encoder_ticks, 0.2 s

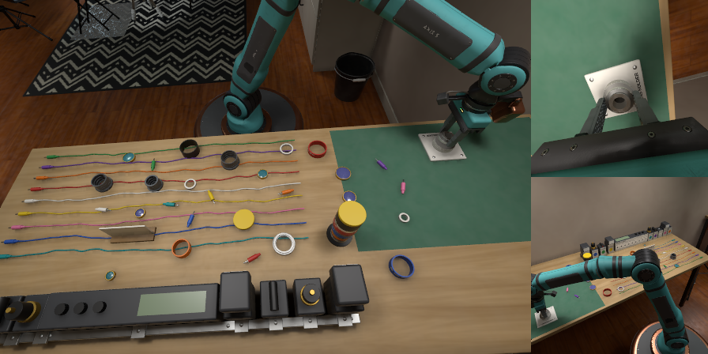R joints -61 20 90 0 70 -30, 443 681 813, 0 0 -100, -100 -1 0, 46. Base. Camera 961 160 1432, -52 -5 -85, -2 100 -5
1358,2277,3068,2048,2847,1705,46,0,0,2048

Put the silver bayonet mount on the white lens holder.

1358,2281,3071,2048,2840,1705,37,0,0,2048
